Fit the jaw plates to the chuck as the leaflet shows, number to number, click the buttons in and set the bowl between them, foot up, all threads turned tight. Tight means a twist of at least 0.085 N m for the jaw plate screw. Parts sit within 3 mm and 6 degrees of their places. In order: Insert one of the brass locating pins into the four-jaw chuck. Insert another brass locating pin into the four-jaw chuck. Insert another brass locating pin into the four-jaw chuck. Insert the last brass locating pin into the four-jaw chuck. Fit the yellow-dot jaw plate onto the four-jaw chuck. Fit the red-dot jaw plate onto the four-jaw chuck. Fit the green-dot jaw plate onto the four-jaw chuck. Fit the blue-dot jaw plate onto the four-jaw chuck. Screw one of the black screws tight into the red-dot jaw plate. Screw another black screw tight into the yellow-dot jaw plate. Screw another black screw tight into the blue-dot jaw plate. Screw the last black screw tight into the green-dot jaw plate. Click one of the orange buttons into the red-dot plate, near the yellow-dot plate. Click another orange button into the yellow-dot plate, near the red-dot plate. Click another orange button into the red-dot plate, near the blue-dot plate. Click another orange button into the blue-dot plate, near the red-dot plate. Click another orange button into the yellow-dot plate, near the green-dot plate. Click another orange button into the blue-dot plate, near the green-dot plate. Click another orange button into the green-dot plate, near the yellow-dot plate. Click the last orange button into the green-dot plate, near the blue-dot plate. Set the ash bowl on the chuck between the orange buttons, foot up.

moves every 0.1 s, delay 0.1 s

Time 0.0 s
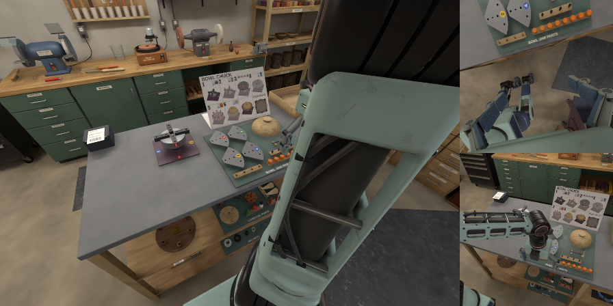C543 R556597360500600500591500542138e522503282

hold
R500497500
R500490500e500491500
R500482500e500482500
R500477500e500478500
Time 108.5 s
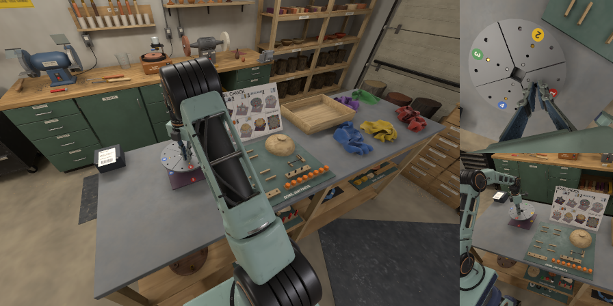C543 R450648402500600500593500464008e480536330

R500501502500558499500
R500502501500557499500
R500502501500558499500
R500502501500558499500
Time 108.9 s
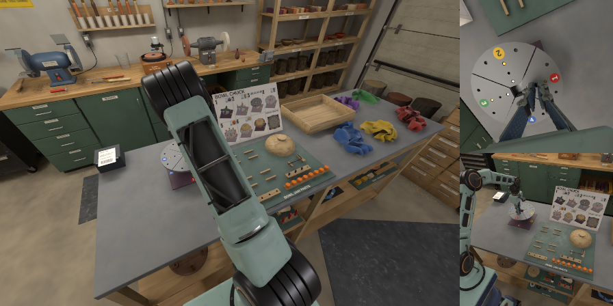C543 R450647402500600500522500402008e473537327

R500502501500556499500
R500502501500546500500
R500502500500534500500
R500502500500518500500
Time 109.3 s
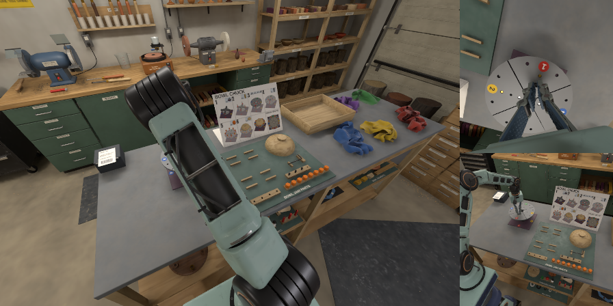C543 R450647402500600500446500416008e468539324

hold
hold
R500502500500500499510
hold
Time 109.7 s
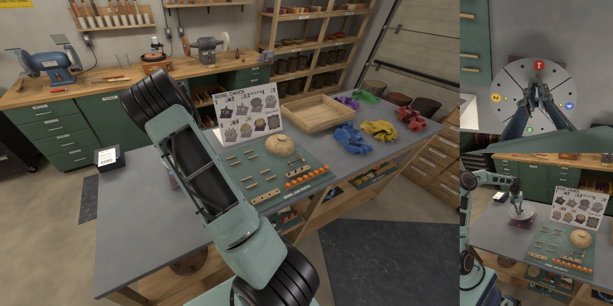C543 R450647402500600500433500426008e467540324

hold
hold
R501500500500497500500
R500499500500487500500
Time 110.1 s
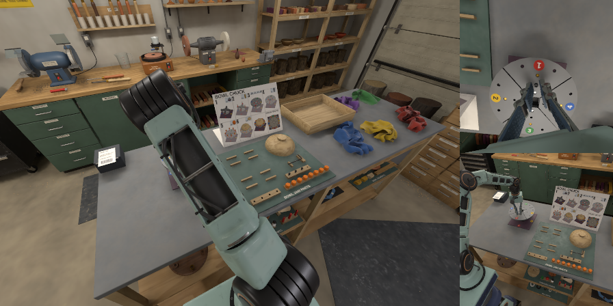C543 R450648402500600500433500426018e466540323

R500499500500475501500
R500499500500460501500
R500500500500448500500
R500500500500443500500
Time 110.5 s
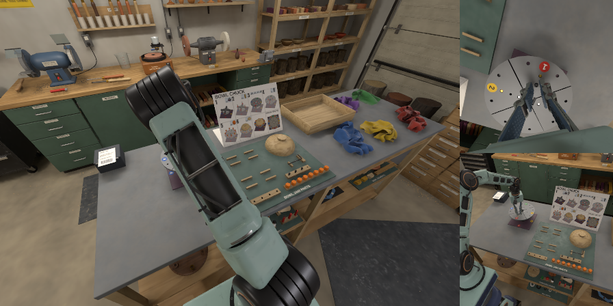C543 R450648402500600500463500407018e469539325

R500499500500442500500
R500499500501441500500
R500500500501441500500
R500500500500441500500
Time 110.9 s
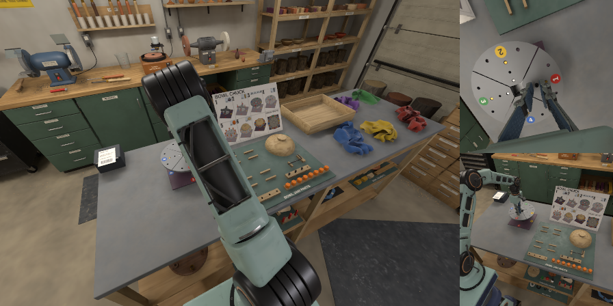C543 R450648402500600500547500411018e475537327

R501500500500442500500
R501500500500443500500
R500500499500442500500e518499509
R500500500500441500500
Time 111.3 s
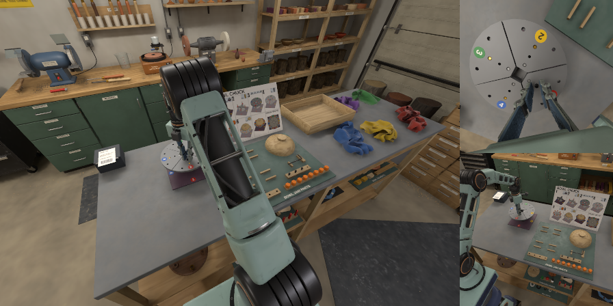C543 R450648402500600500598500479018e481536330

R500500500500443500500
R500500500500442500500
R500500500500442500500
R501500500500441500500
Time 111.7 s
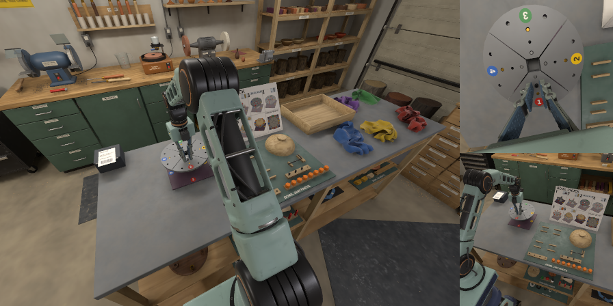C543 R450648402500600500579500561018e488535334

R500500500500441500500
R500500500500442499500
R500500500500443499500
R500500500500442500500
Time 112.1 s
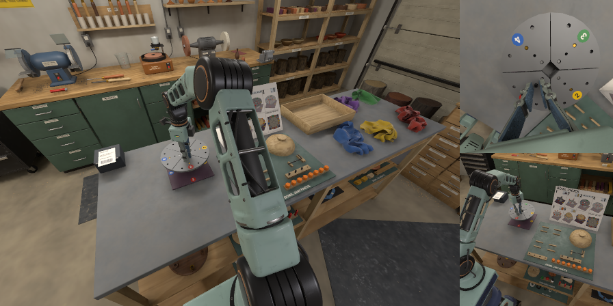C543 R450648402500600500504500600018e494537337

R500500500500442500500
R501500500500441500500
R500500500500444500500
R500500500500454500500
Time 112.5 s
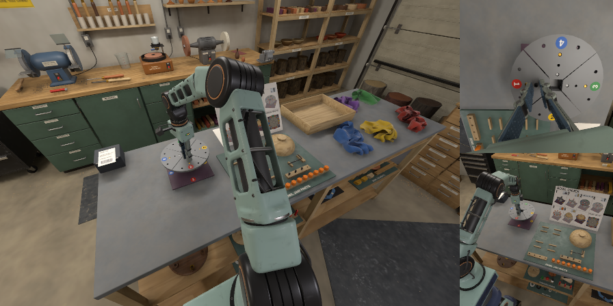C543 R450648402500600500425500567018e500539340

R500500500500467500500
R500500500500483500500
R500501500500494500482
hold
